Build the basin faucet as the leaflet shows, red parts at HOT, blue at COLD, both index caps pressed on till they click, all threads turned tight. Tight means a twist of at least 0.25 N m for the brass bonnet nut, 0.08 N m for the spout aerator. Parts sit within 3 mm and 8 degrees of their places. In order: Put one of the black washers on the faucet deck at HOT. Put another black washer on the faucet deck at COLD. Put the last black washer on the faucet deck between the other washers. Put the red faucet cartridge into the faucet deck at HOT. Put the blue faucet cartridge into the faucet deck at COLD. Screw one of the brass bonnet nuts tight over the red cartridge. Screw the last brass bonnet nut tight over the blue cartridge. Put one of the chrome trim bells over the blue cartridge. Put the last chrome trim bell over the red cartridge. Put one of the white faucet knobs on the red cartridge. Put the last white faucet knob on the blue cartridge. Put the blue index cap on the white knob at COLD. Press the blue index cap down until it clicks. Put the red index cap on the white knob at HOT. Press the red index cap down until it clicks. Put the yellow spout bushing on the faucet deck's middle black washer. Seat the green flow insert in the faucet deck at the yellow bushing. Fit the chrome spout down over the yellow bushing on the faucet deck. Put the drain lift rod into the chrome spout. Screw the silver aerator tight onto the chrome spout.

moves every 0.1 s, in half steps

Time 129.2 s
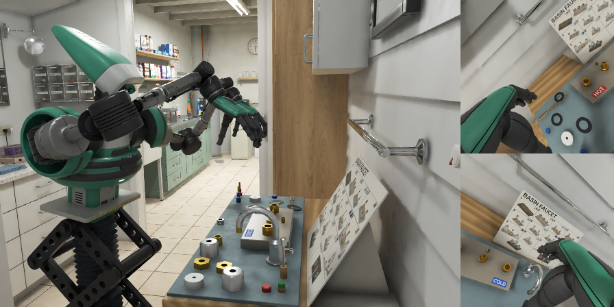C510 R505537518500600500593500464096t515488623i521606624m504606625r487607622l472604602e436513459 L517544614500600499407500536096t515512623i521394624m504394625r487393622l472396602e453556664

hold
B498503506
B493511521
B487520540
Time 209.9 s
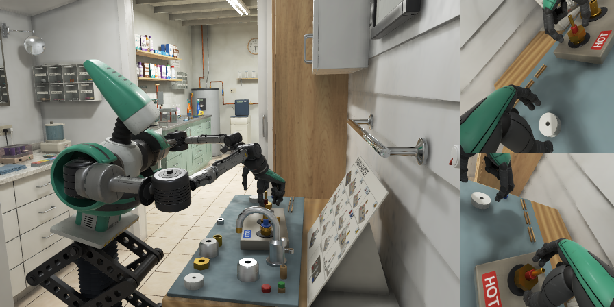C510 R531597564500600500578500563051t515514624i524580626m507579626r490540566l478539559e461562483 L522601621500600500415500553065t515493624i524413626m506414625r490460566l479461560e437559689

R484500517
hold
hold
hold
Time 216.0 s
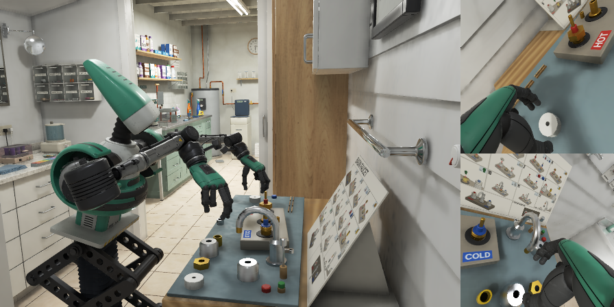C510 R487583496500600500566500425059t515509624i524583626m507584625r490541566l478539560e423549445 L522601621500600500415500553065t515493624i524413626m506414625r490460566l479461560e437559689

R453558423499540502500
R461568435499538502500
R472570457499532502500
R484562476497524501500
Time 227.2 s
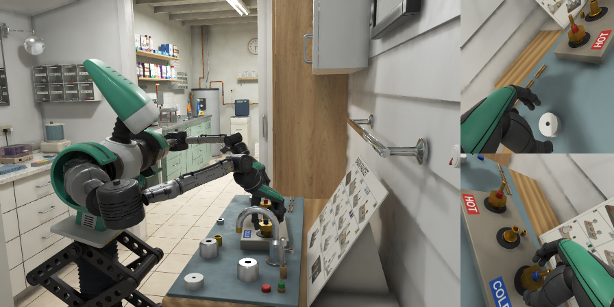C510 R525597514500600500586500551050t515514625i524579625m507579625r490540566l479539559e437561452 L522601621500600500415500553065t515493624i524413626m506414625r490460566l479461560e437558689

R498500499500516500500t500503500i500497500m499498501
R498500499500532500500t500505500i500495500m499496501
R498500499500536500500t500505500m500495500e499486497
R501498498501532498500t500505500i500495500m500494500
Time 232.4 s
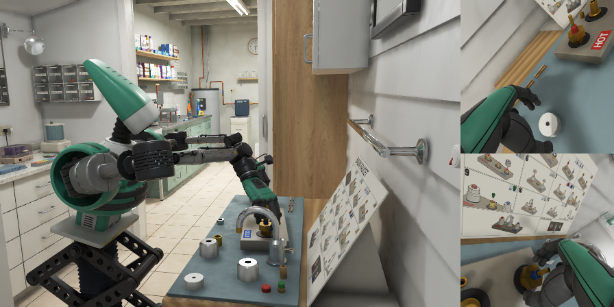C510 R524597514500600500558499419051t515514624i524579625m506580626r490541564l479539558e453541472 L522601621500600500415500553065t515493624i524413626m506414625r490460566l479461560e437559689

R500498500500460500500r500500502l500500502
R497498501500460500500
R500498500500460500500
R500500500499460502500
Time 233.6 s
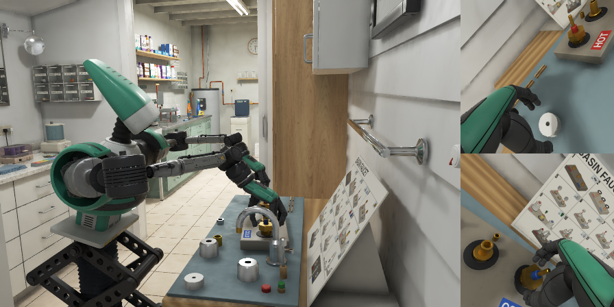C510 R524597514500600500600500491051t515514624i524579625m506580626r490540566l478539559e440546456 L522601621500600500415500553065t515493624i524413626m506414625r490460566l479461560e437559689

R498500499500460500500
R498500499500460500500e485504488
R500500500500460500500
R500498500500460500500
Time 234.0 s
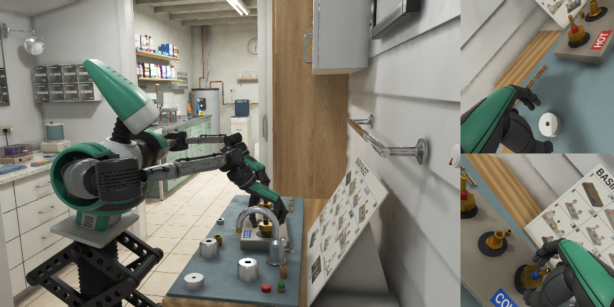C510 R524597514501600499598499519051t515514624i524579625m506580626r490540566l478539559e437547453 L522601621500600500415500553065t515493624i524413626m506414625r490460566l479461560e437559689

R499500502501460503500
R499498502501460503500
R500498500500460500500
R498500499500460500500
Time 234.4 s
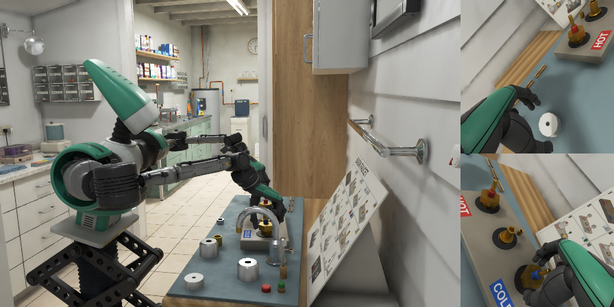C510 R524597514500600500589500545051t515514624i524579625m506580626r490540566l478539559e436550452 L522601621500600500415500553065t515493624i524413626m506414625r490460566l479461560e437559689

R500500500500460500500
R500500500500460500500
R499500502500462500500e509504506
R499500502500470500500
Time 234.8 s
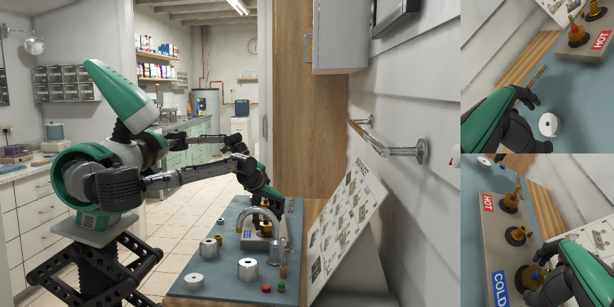C510 R524597514500600500574500567051t515514624i524579625m506580626r490540566l478539559e437553453 L522601621500600500415500553065t515493624i524413626m506414625r490460566l479461560e437559689

R499498502500478500500
R498498499502488501500
hold
R501500498500500500500
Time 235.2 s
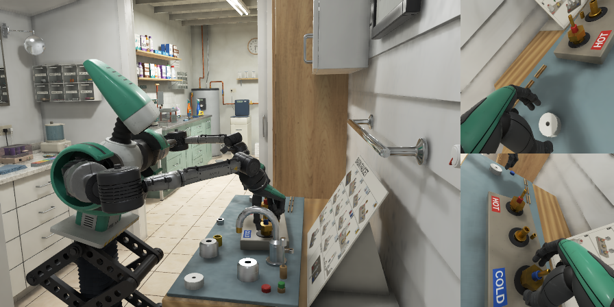C510 R524597514500600500569499573051t515514624i524579625m506580626r490540566l478539559e438553453 L522601621500600500415500553065t515493624i524413626m506414625r490460566l479461560e437559689

R500500500
hold
hold
R500502500500508500500t500503500i500497500m500497500
R500504500500514500500t500505500i500495500m500495500
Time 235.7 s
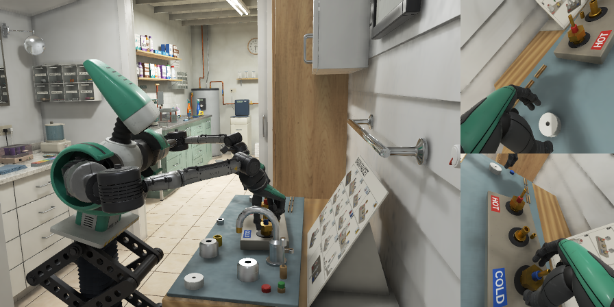C510 R525597514500600500570500572050t515514624i524579625m506579626r490540566l478539559e438553453 L522601621500600500415500553065t515493624i524413626m506414625r490460566l479461560e437559689

R498502499500512500500t500505500i500495500m500495500
Rt500505500i500495500m500495500
Rt500504500i500495500m500495500
Rt500504500i500495500m500494500
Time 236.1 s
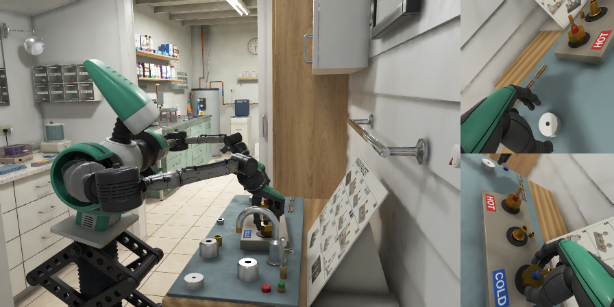C510 R524597514500600500574500568037t515520625i524572626m506572626r490540566l478539559e437553453 L522601621500600500415500553065t515493624i524413626m506414625r490460566l479461560e437559689

Rt500501500i500499500m500499500
R500500500t501513498i499494499m500494498r500500499l501500499
Rt502526493i498488497m499488495r500500497l501500497
Rt503535487i498482495m499483493
Rr500500497
Rt504535487i498481494m500482493r500500497l500500498
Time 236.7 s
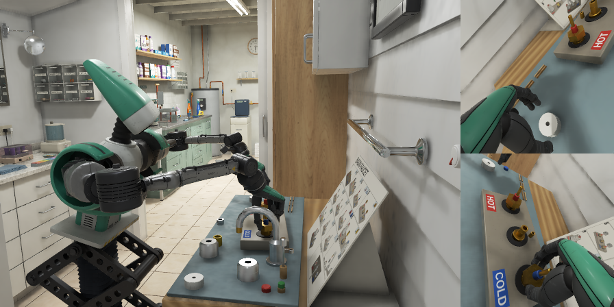C510 R524597514500600500574500568033t515523624i524571625m506571625r490540563l479539557e437553453 L522601621500600500415500553065t515493624i524413626m506414625r490460566l479461560e437559689

Ri498481495l500500498
R500498500500508500500r500500497l500501498
R500498500500524500500r500500497l501501498
R500498500498538499500
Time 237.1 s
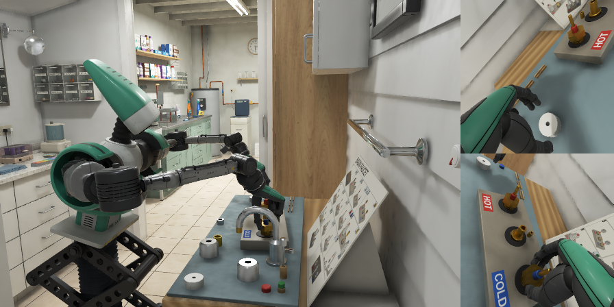C510 R524597514500600500578500563033t515523624i525570625m507571625r490540559l479540554e437552452 L522601621500600500415500553065t515493624i524413626m506414625r490460566l479461560e437559689

R500498500498542499500r500501497l500501498
R500498500500542500500
R501498498501542498500
R501498498501542498500r499501499l500501499e502480505
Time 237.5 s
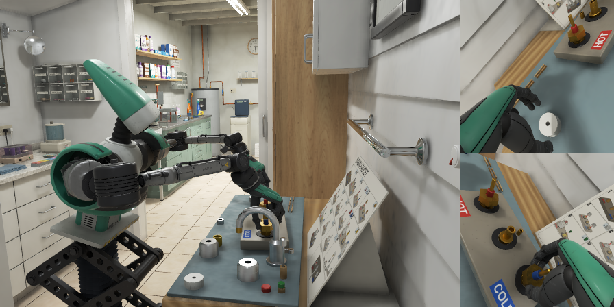C510 R524597514500600500593500537033t515523624i525570625m508571625r490541557l479541552e436550452 L522601621500600500415500553065t515493624i524413626m506414625r490460566l479461560e437559689

R501498498498542499500
R501498498498542499500
R501496498500542500500r500502499
R501496498500542500500
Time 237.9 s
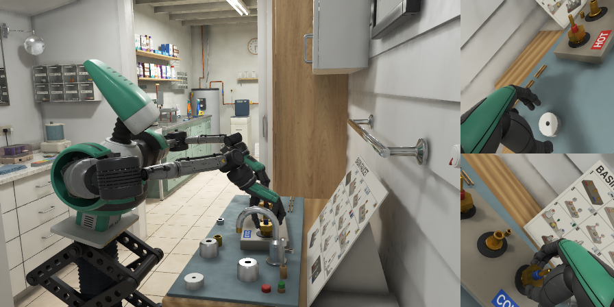C510 R524597514500600500600500509033t515523624i525570626m508571625r490542556l478542551e438547454 L522601622500600500415500553065t515493624i524413626m506414625r490460566l479461560e437559689

R501496498500542500500
R501496498499542497500
R499496497499542497500
R499496497500542500500e521486523
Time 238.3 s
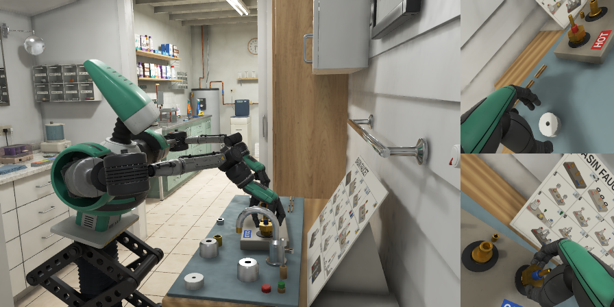C510 R524598514500600500598500480033t515523624i525570626m508571625r490543556l478542551e441545457 L522601622500600500415500553065t515493624i524413626m506414625r490460566l479461560e437559689

R501496498500542500500
R499496497500542500500
R499496497499542497500
R499496497498542499500
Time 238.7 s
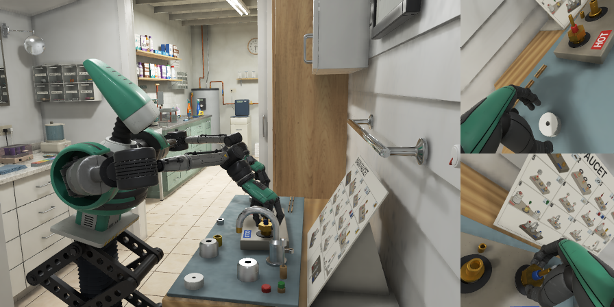C510 R525598514500600500588500452033t516522624i525570626m508571625r490543556l478542551e446543462 L522601622500600500415500553065t515493624i524413626m506414625r490460566l479461560e437558689

R499496497498542499500e522486530
R499496497500542500500
R499496497500542500500
R499496497500542500500
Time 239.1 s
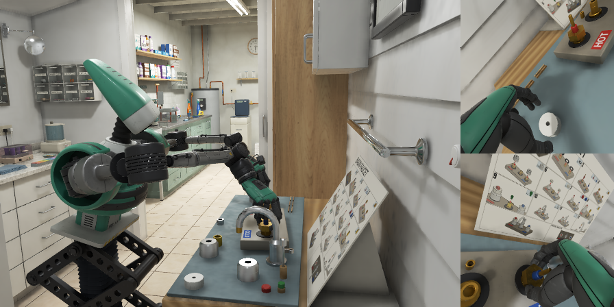C510 R525598514500600500570500429033t516522624i525570626m508570625r490543556l478542551e450542468 L522601622500600500415500553065t515493624i524413626m506414625r490460566l479461560e437558689

R497496497498542499500
R497494497498532499500
R497494497500518500500
R497496497500506500500
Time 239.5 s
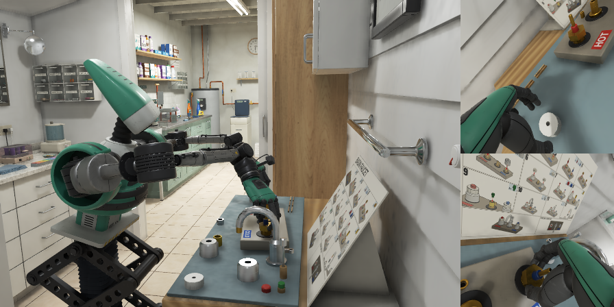C510 R525598514500600500553500415033t516522624i525570626m508570625r490543556l478542551e454543473 L523601622500600500415500553065t515493624i524413626m506414625r490460566l479461560e437558689

hold
hold
Rt503527492i498486496m498487496
R499498497t501510498i499495499m499495499
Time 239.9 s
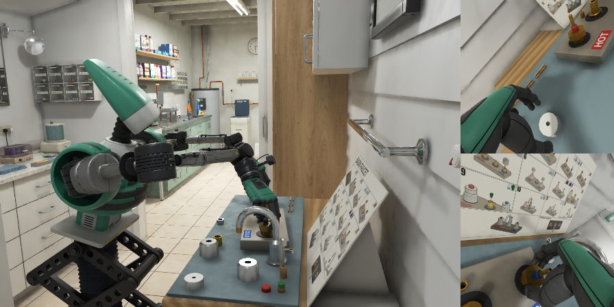C510 R525598514500600500552500415033t516522624i525570626m507570625r490543556l478542551e454543473 L523601622500600500415500553065t515493624i524413626m506414625r490460566l479461560e437558689

Rt500499500i500501500m500501500
R496496499t500499500
Rt500499500i500502500m501502500
R498498499500496500500t500499500i500503500m501503500
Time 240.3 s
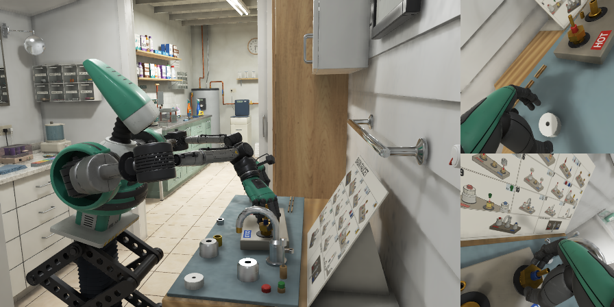C510 R524597513500600500552499415038t516519625i525572626m508572626r490543556l478542551e454542473 L522601621500600500415500553065t515493624i524413626m506414625r490460566l479461560e437558689

R500500500500488500500t499496500i500506500m500506500r500499501l500499501
R499500502500480500500t499493500i499508500m499508500r500499502l500500503
R499498502499470502500t499495500m499505500r500498506l500499504e486494481
R499498502499464502500t500498500i499503500m499502500r500499504l501498506
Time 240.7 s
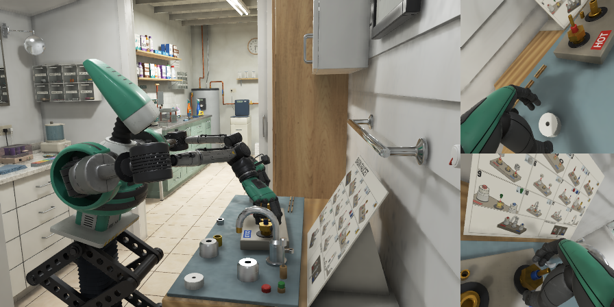C510 R524597514500600499565499424052t515513625i524580626m507580626r490542560l478541554e452542470 L522601621500600500415500553065t515493624i524413626m506414625r490460566l479461560e437558689

R500498500500462500500t500501500r500498506
R500500500502462501500r500499505l500500502
R500500500502462501500r500499503l500500502
R500498500500462500500r500500502
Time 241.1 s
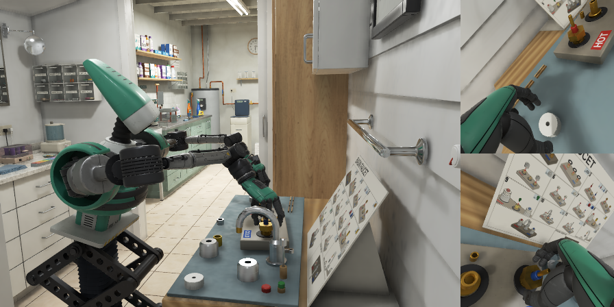C510 R525597514500600500583500445051t515514625i524580626m507580626r490540565l478540558e448543465 L522601621500600500415500553065t515493624i524413626m506414625r490460566l479461560e437558689

R498498499500460500500l501499502e476500473
R498498499500460500500
R500500500500462500500
R500498500500462500500
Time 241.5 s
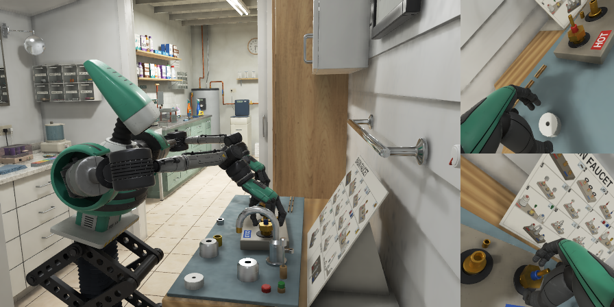C510 R525597514500600499595499469051t515514625i524580626m507580626r490540566l479539560e443544460 L522601621500600500415500553065t515493624i524413626m506414625r490460566l479461560e437559689

R500500500502462501500
R499498502502462501500
R499498502500464500500
R500500500500464500500
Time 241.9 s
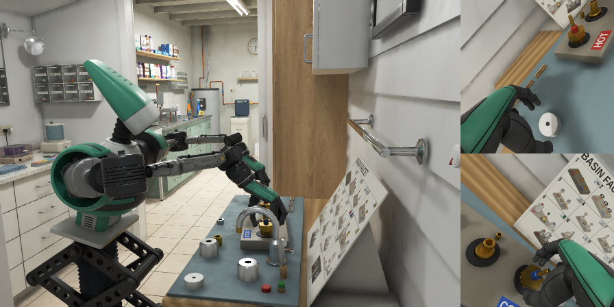C510 R525597514501600499600499495051t515514625i524580626m507580626r490540566l479539560e440546456 L522601621500600500415500553065t515493624i524413626m506414625r490460566l479461560e437559689

R500500500500472500500e485502488
R501498498500480500500
R500496500500490500500
hold
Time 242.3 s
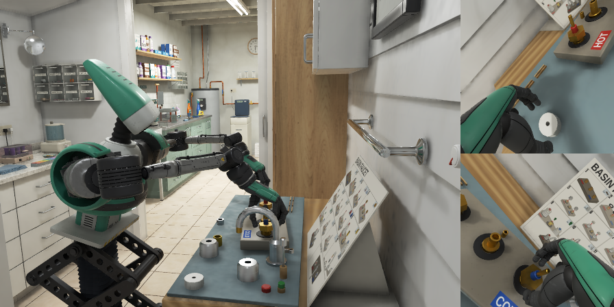C510 R525597514501600499600499508051t515514625i524580626m507580626r490540566l479539560e438546454 L522601621500600500415500553065t515493624i524413626m506414625r490460566l479461560e437559689

hold
hold
R499502502502506501500t500505500i500495500m500494500
R499506504502510501500
R499506502500508500500t500505500i500494500m500494500
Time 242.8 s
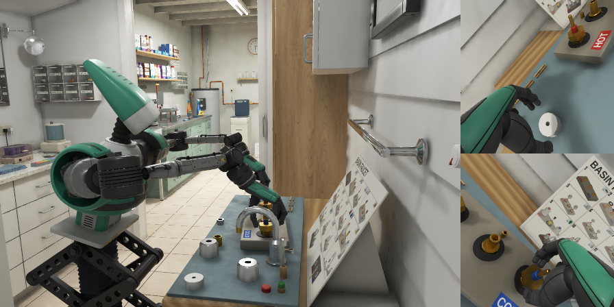C510 R525597514500600500600500504043t515517625i524576626m507575626r490540566l479539560e438546454 L522601621500600500415500553065t515493624i524413626m506414625r490460566l479461560e437559689

Rt500505500i500494500m500494500
Rt500505500i500494500m500494500
Rt500500499i500493500m500494500
Rt500502499i500498499m500498499
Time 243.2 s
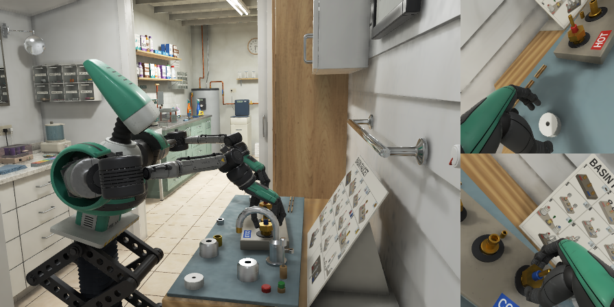C510 R525598514500600500600500503036t515519625i524570626m507571626r490540566l479539560e438546455 L522601621500600500415500553065t515493624i524413626m506414625r490460566l479461560e437559689

Rt501516497i499492498m499493497r500500499l500500498
Rt502529492i498487496m499487495r500500497
Rt503537487i498482495m499483493l501500497
Rr500500497
Rm499482493r500500497l501501497
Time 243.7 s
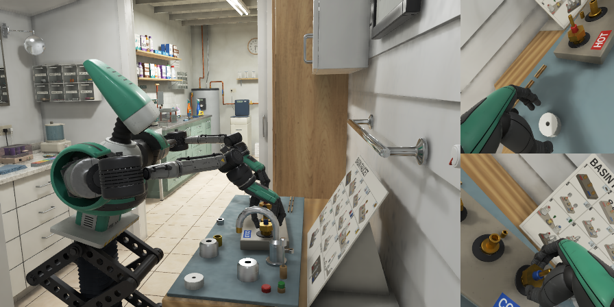C510 R525598514500600500600500503033t515522624i524570625m506570625r490540563l479539557e438546455 L522601621500600500415500553065t515493624i524413626m506414625r490460566l479461560e437559689

Rr500500497
R500498500500510500500i498481495r500500497l500500498
R500498500500526500500r500500497l500500498
R500498500500538500500
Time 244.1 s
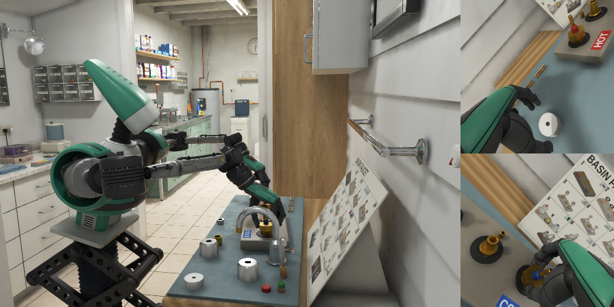C510 R525598514500600500600500495033t515522624i524570626m506570625r490540559l479540554e439546455 L522601621500600500415500553065t515493624i524413626m506414625r490460566l479461560e437559689

R500498500500542500500i497481494r500501498l500501498
R500498500500542500500e518484520
R498498499500542500500
R498496499498542499500r499501499l500501499
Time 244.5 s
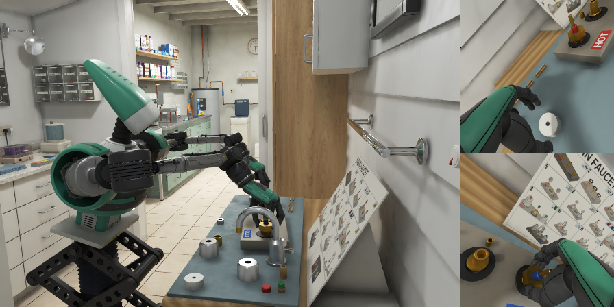C510 R525598514500600501594500467033t515522624i523570626m506570625r490541558l479541552e443544460 L522601621500600500415500553065t515493624i524413626m506414625r490460566l479461560e437559689

R498496499498540499500
R498496499500540500500
R498496499500542500500t505535488r500501499
R498496499500542500500e522490530
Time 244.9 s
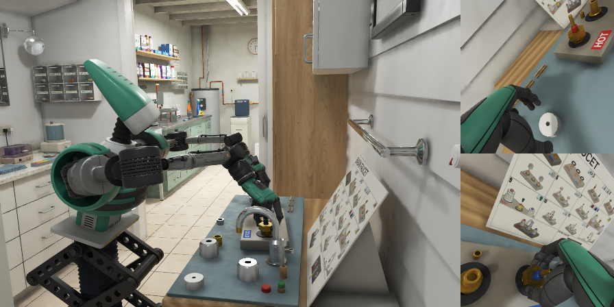C510 R525598514500600500581500441033t514522624i524569626m506570626r490542557l478542552e448543465 L523601621500600500415500553065t515493624i524413626m506414625r490460566l479461560e437559689

R498496499500542500500
R496496499498542499500
R496496499498542499500
R496496499500536500500
